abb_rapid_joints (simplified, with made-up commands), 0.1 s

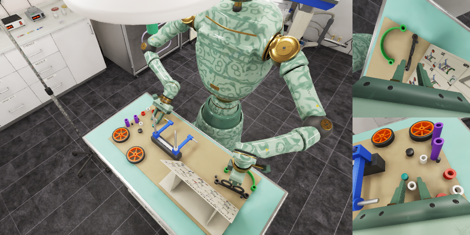R joints 47 43 -91 112 14 -82 -63, 450 -176 23, 72 0 -70, 1 -100 0, 31. L joints 55 56 -54 96 101 -114 -4, 482 366 128, -1 7 -100, 96 26 1, 30. Torso joints 299. Base. Camera 878 424 958, -44 -44 -78, -69 73 -2
T_ROB_R: MoveAbsJ [46.7,43.5,-91.3,112.5,14.0,-82.0,-62.5], v10, fine, tool0;
T_ROB_R: g_MoveTo 30.7;
T_ROB_L: MoveAbsJ [54.6,55.6,-53.5,96.3,101.4,-113.7,-4.5], v10, fine, tool0;
T_ROB_L: g_MoveTo 29.9;
Set_torso [298.9];
Set_base [0.0,0.0,0.0];

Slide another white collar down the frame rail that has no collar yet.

T_ROB_R: MoveAbsJ [46.7,43.4,-91.3,112.3,14.0,-81.8,-62.6], v10, fine, tool0;
T_ROB_R: g_MoveTo 0.0;
